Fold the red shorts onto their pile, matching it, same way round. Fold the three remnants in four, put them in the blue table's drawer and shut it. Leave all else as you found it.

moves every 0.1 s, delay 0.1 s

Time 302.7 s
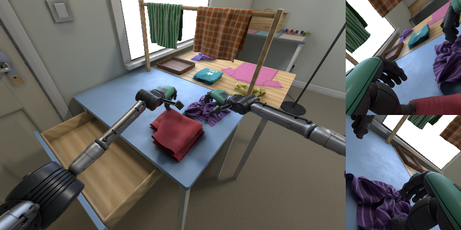C540 R546613398484590541466456583045t515517624i521577625m504577625r487577622l473579609e594559283 L501605394515590541468543416045t515483624i521423625m504423625r488423622l472420609e440579283 E500532

R500505499 L500503499
hold
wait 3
R499499500 L500499500
hold
L500499500
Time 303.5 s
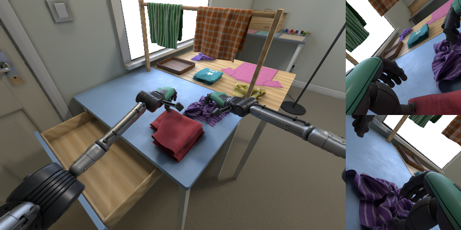C540 R546615398484590541466456583045t515517624i521577625m504577625r487577622l473579609e593560283 L501607394515590541468543416045t515483624i521423625m504423625r488423622l472420609e440580283 E500532

hold
hold
R500487499 L500488500
R500475499 L500477500
R500469499 L499473499
R501471499 L500474498
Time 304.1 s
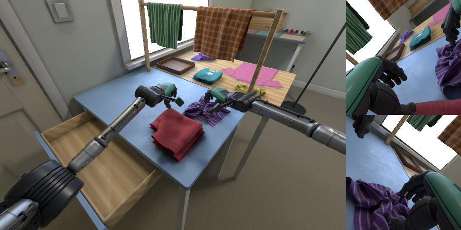C540 R546608398484590541466456583045t515517624i521577625m504577625r487577622l473579609e595559283 L501600394515590541468543416045t515483624i521423625m504423625r488423622l472420609e440579284 E500532

R502473497 L500475496
R503476493e512488496 L501478494
R503477492 L501479492
R503477492 L501478491
R503477492 L500479492
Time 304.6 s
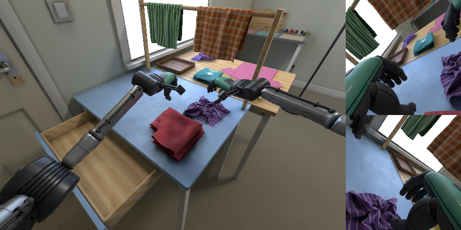C540 R547595395484590541466456583045t515517624i521577625m504577625r487577622l473579609e600553281 L501588391515590541468543416045t515483624i521423625m504423625r488423622l472420609e438577285 E500532

R503478492 L501480493
R502487495499500500500 L501487495
hold
R500500500
hold
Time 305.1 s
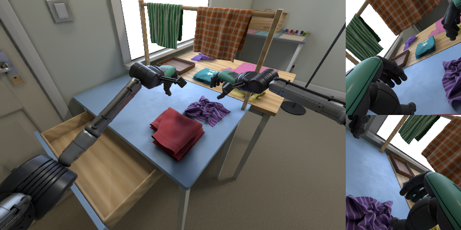C540 R549588393484590540466457583045t515517624i521577625m504577625r487577622l473579609e604550279 L501581389515590541468543416045t515483624i521423625m504423625r488423622l472420609e436576285 E500532

hold
hold
R499499495500501500500 L482505490500498500500t500494500i500505500m500506500r500506500l500507500
R498498490500502500500 L463510480500496500500t500489500i500511500m500511500r500511500l500512500e467516481
R497497487500502500500 L455512475500495500500t500488500i500512500m500512500r500512500l500513500e461517476
R497497488500502500500 L455512475500495500500t500489500i500512500m500512500r500512500l500513500e464515474
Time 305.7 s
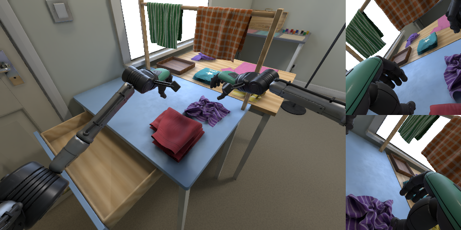C540 R548587391484590540467457584045t515517624i521577625m504577625r487577622l473579609e605550277 L493583385514590541471543415036t515479624i521428625m504428625r488428622l472426609e429579281 E500532

R498499488500502500500 L456513476500495500500t500491500i500505500m500505500r500505500l500505500e466513472
R498499488500502500500 L457513476500494500500t500497500i500505500m500505500r500505500l500505500e467509470
R498498488500502500500 L457513476499494500500t500497500i500504500m500503500r500503500e468506469
R498497488500502500500 L456512476499495500500t500497499i500503499m500502499
R498498488500502500500 L456512476500495501500t501487496i500507498m500504498
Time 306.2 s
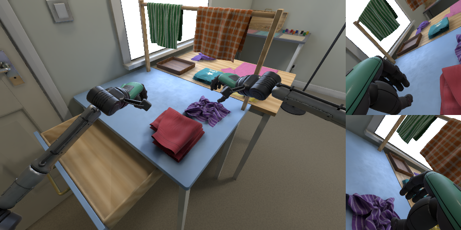C540 R547586384486590541470456585045t515517624i521577625m504577625r487577622l473579609e609552274 L470590372510590543480544412012t515467624i521440625m504440626r488439622l472438609e411585266 E500532

R498498489500502500500 L456512475500495501500t500499500i500501500m500501500
R497499489500502500500 L459515471500495500500t500493498i500504499m500502500
R497498488500502500500 L462517468500496500500t501489496i500506498m500503499
R498497488500502500500 L463517466499496500500t499504502i500498501m500499501
R498498488500502500500 L463517465499496500500
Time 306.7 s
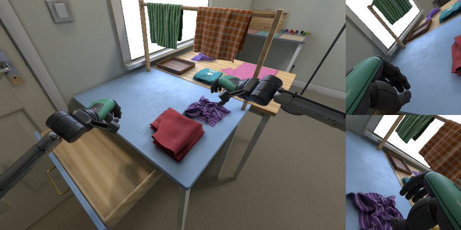C540 R546586379487590542474456586045t515517624i521577625m504577625r487577622l473579609e611553271 L449597359507590543487544411001t516460623i521445624m504443625r488441622l472439609e395584245 E500532

R498498489500502500500 L463517465500496501500m500498501
R498498489500502500500 L464517465500496501500
R498498488500502500500 L464517466500496500500t500501500
R498499488 L464517466499496500500
R498498488499502500500 L463517465499496500500
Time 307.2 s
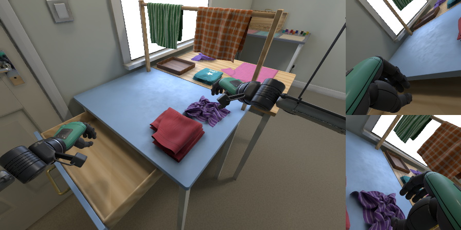C540 R545584372489590543477456587045t515517624i521577625m504577625r487577622l473579609e614553268 L427607338503590544494544410008t514465625i521442626m504442625r488441622l472439609e384574220 E500532

R498498489500502500500 L464518465500496501500
R497498489500502500500 L472516465502497501500
R497498488500502500500e503497497 L481512465503499500500
R498498488500502500500 L485510465504499500500
R498498489500502500500 L486510466504500500500
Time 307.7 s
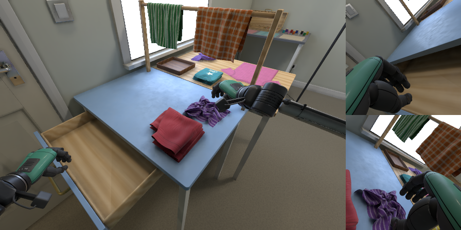C540 R543584366491590543481456588045t515517624i521577625m504577625r487577622l473579609e616553265 L411615319501589546499546411008t515465625i521442626m504442625r488441622l472439609e388570195 E500532

R498499488499502500500 L487511466504500500500
R498499488500502500500 L489512466504500500500
R498498489500502500500 L500515470506502500500
R498498489500502500500 L512519474508505500500
R498498489500502500500 L518522476510507499500
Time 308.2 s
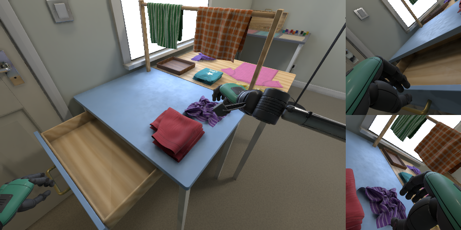C540 R542583359492590543484456588045t515517624i521577625m504577625r487577622l473579609e617553263 L406621301501584554498554416008t515465625i521442626m504442625r488441622l472439609e400566176 E500532

R498498489500502500500 L518523477510507499500
R497498488499502500500 L514524487508507499500
R497498488499502500500 L510526498506507499500
R497499489500502500500 L508527504506507499500
R498499490500502500500 L507525504506506499500
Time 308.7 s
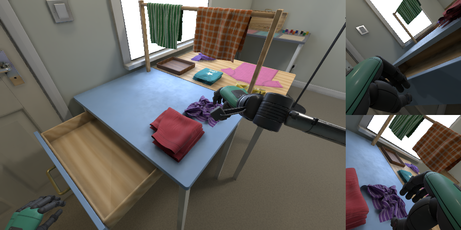C540 R541582353494590543488457589045t515517624i521577625m504577625r487577622l473579609e618553262 L415634293510574567489568427008t515465625i521442626m504442625r488441622l472439609e409573173 E500532

R499499494 L504516502503504499500
hold
hold
R500500500 L500499500500500500500
hold
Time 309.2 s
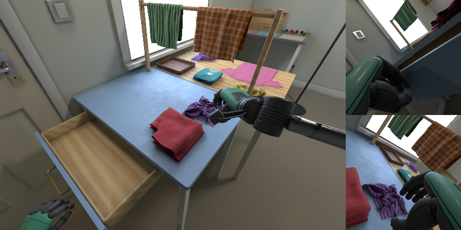C540 R541581350494590543489457589045t515517624i521577625m504577625r487577622l473579609e618553261 L417641294515570570485572432008t515465625i521442626m504442625r488441622l472439609e409577177 E500532

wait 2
L503500504501500500500
L506501507502501499500
L507502508503501499500
L507502509503501499500
L507501509503501499500
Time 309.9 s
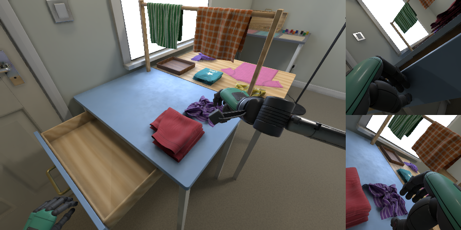C540 R541581350494590543489457589045t515517624i521577625m504577625r487577622l473579609e618553261 L419641297516568572485574434008t515465625i521442626m504442625r488441622l472439609e410580178 E500532

L508501509503501500500
L514502515503501500500
L520502523504501499500i501491503
L524503527504501499500i502488504m500498501
L524503528504501499500i502486504m500497501
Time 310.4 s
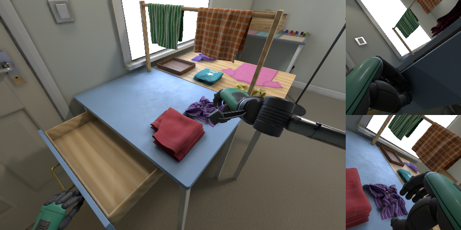C540 R541581350495590543489456589045t515517624i521577625m504577625r487577622l473579609e619553262 L424641304518562576486578440003t515465625i520450622m504444624r488441622l472439609e412586184 E500532

L524503528504502499500i502484504m500497501
L523503527503502499500i502483505
L523503527503501499500i502482505
L523502527504501500500i502481505m500501500
L523502528i502480505m500501500
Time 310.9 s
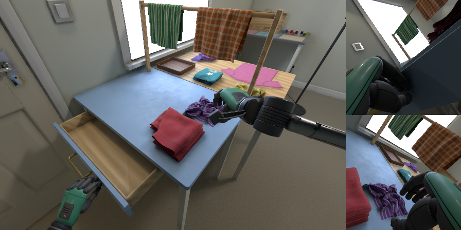C540 R541581350495590543489456589045t515517624i521577625m504577625r487577622l473579609e619553262 L435642316521556580486583446006t515465625i521448623m504441625r488441622l472439609e417595193 E500532

L523501528i503479506
L523500528i503479506
L523500528i503478505
L523500529i502478505
L522500529i502477504
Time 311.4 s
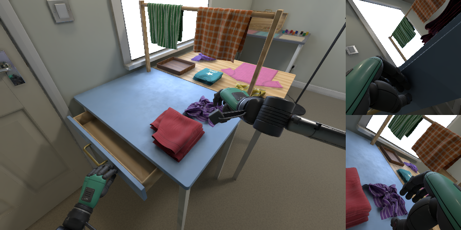C540 R541581350495590543489456589045t515517624i521577625m504577625r487577622l473579609e619553262 L444642327522554581486584448006t515465625i521446625m504442625r488441622l472439609e422602203 E500532

L522500528i502476504
L521499528i501476504
L518499524
L514499520500499499500i501475504
L512499518i501475504
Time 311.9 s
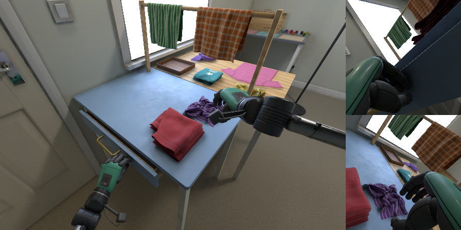C540 R541581350495590543489456589045t515517624i521577625m504577625r487577622l473579609e618553261 L455642340522555581485584448007t515465625i521444625m504442625r488441622l472439609e428606213 E500532

L511499517i501475504
L508499513i501474504
hold
Li502474503
Li502474503
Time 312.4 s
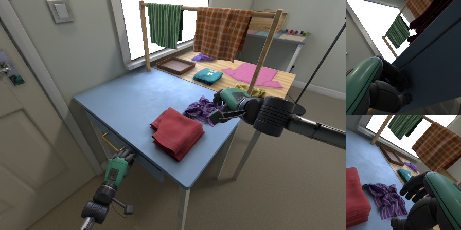C540 R541581350495590543489456589045t515517624i521577625m504577625r487577622l473579609e618553261 L459643345522555581486584447008t515465625i521442625m504442625r488441622l472439609e431607217 E500532

L501498504t500502500i502472503m500498500r500498500l500498500
L497494494t500508500i501466501m500492500r500493500l500492500
L492491482501500500500t500513500i501459499m500487500r500490500l500490501
L490491475t501517500i500463495m500485500r500486500l500487501
L489489473t500515500i500482495m500486500r500489500l500486500
L493478480496499501500i499510501r500489500
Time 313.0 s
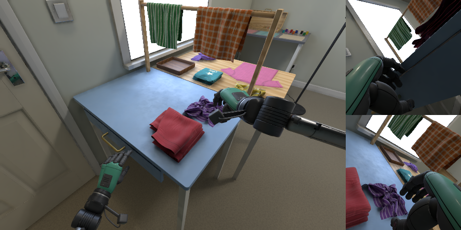C540 R541581350494590543489457589045t515517624i521577625m504577625r487577622l473579609e618553261 L455640336522554581486584448050t515479625i522401624m504427625r488429622l472427610e428606210 E500532

L497466489493499502500i500520503
L499459494492499502500i500519503
L500458494492499502500
L500458494492499502500i500504500
L501459495492498502500
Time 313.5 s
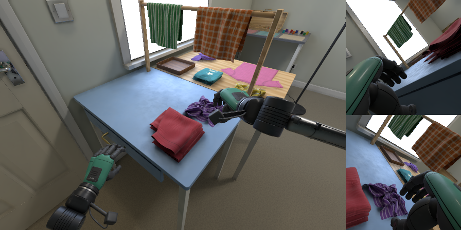C540 R541581350494590543489457589045t515517624i521577625m504577625r487577622l473579609e618553261 L454621330518565574484576437051t514486625i521419626m504421625r488420622l472419609e419600200 E500532

L504460501491498502500e477493514
L508460508490499502500e474496529
L509460512489499502500e478498539
L508461512489499502500e484499545
L508461511489499503500e489498550
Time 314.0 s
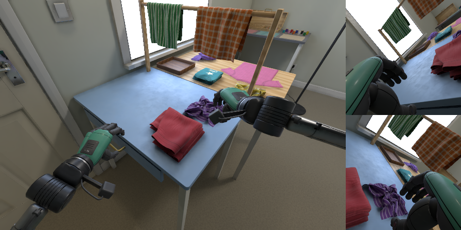C540 R541581350495590543489457589045t515517624i521577625m504577625r487577622l473579609e618553261 L457599333514578560483562423051t514486625i521420626m504421625r488420622l472419609e408597210 E500532

L509462513490499503500
L514469520491499502500
L518479528492499501500
L520482533493499501500
L519482531494499501500
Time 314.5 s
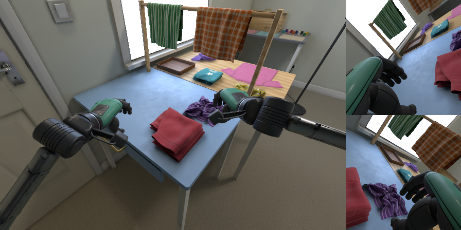C540 R541582350495590543489457589045t515517624i521577625m504577625r487577622l473579609e618553261 L464584344510588546482547413051t514486625i521420626m504421625r488420622l472419609e408597240 E500532

L512488518
R500499499 L504495505
hold
hold
hold
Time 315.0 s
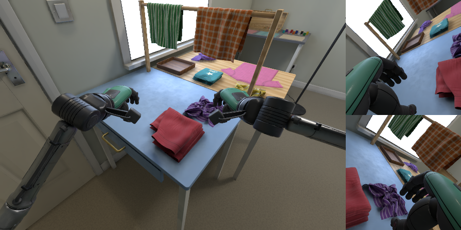C540 R541581350494590543489457589045t515517624i521577625m504577625r487577622l473579609e618553261 L468580350509590542483543412051t514486625i521420626m504421625r488420622l472419609e414595255 E500532

B503504495
B507511487
B512520478
B518528470
B523535462
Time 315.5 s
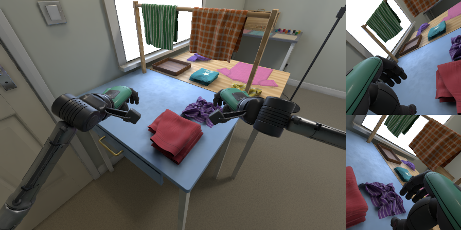C540 R540581350494590543489456589045t515517624i521577625m504577625r487577622l473579609e618553262 L468580350508590543482544412051t514486625i521420626m504421625r488420622l472419609e414595253 E500532

B527540455
B530545449
L500500501 B534549444
B537552440
B538555437
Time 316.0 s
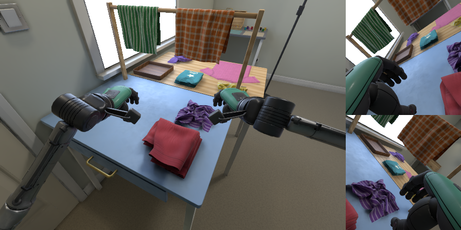C540 R541581350494590543489456589045t515517624i521577625m504577625r487577622l473579609e620553262 L468580350509590543483544412051t514486625i521420626m504421625r488420622l472419609e416595251 E500532

B539556435
B539556435
B538555437
B537553440
B535549443
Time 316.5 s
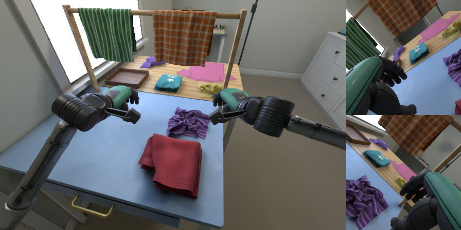C540 R541581350494590543489457589045t515517624i521577625m504577625r487577622l473579609e620553262 L468580350509590543483544412051t514486625i521420626m504421625r488420622l472419609e416595251 E500532

B531545448
B527540454
B522535461
B518528469
B513520478
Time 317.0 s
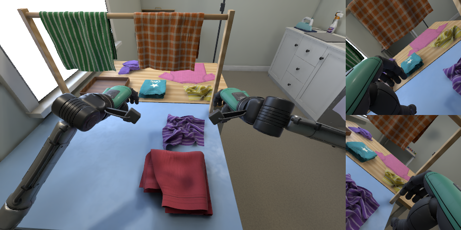C540 R541581350495590543489457589045t515517624i521577625m504577625r487577622l473579609e620553261 L468580350509590542483543412051t514486625i521420626m504421625r488420622l472419609e416595252 E500532

B508512487
B503505495
hold
hold
hold
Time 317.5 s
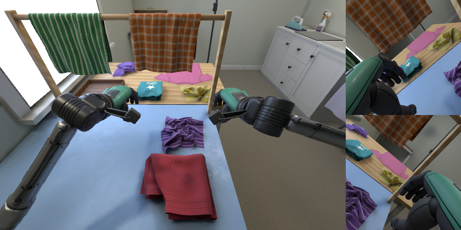C540 R541581350494590543489457589045t515517624i521577625m504577625r487577622l473579609e618553261 L468580350509590543483544412051t514486625i521420626m504421625r488420622l472419609e414595254 E500532

hold
hold
hold
hold
E502500
E511500
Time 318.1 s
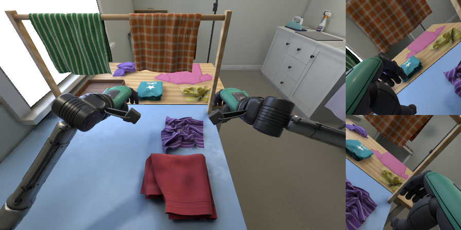C540 R541581350494590543489457589045t515517624i521577625m504577625r487577622l473579609e618553261 L468580350509590543483544412051t514486625i521420626m504421625r488420622l472419609e414595254 E500532

E522500
E525500
hold
hold
hold
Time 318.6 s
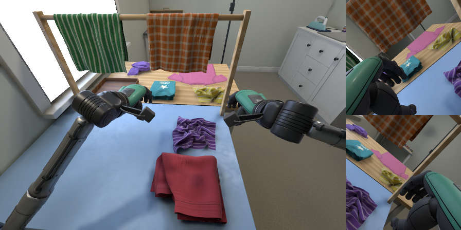C540 R551581346498590543497457590045t515517624i521577625m504577625r487577622l473579609e621553251 L479580353512590542475544414051t514486625i521420626m504421625r488420622l472419609e417595262 E505532

hold
hold
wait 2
R498506511497499501500t500496500i500503500m500503500r500503500l500503500 L512507511496503499500t501504500i500496500m500496500r500496500l501496500
R497512522493498502500 L524514522492507499500
R496516528491498503500r500503500 L529516527491508499500l500496500
